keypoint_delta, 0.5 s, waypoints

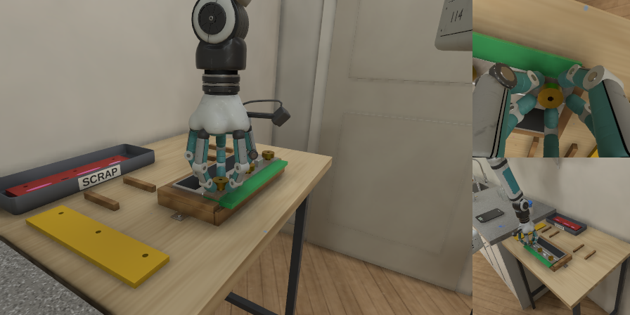R -22 194 453, 1 100 0, -93 1 -36, 36, tips 0 -26 146, 25 -8 147, 16 21 147, -15 21 146, -25 -9 147. Base. Camera 258, 1 32 95, 100 -3 0

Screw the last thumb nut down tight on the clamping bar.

R500500500456499540542499461t500500500i500500500m500500500r500500500l500500500
